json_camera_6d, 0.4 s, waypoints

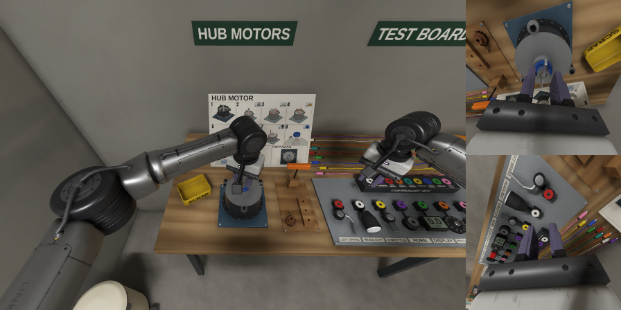R 399 65 535, 0 70 72, -71 -51 49, 22. L 34 74 564, 0 70 72, -91 -30 29, 28. Base. Head 0 46. Camera 614, 0 -70 -72
{"right": {"position": [0.399, 0.065, 0.535], "rotation": [-0.709, 0.506, -0.491, -0.705, -0.510, 0.493], "gripper": 0.022}, "left": {"position": [0.034, 0.074, 0.564], "rotation": [-0.416, 0.652, -0.634, -0.909, -0.299, 0.290], "gripper": 0.028}, "base": [0.000, 0.000, 0.000], "head": [0.000, 0.801]}

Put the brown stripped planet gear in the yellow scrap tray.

{"right": {"position": [0.399, 0.065, 0.535], "rotation": [-0.709, 0.506, -0.491, -0.705, -0.510, 0.492], "gripper": 0.022}, "left": {"position": [0.072, 0.077, 0.544], "rotation": [-0.326, 0.678, -0.659, -0.945, -0.234, 0.227], "gripper": 0.028}, "base": [0.000, 0.000, 0.000], "head": [0.000, 0.800]}
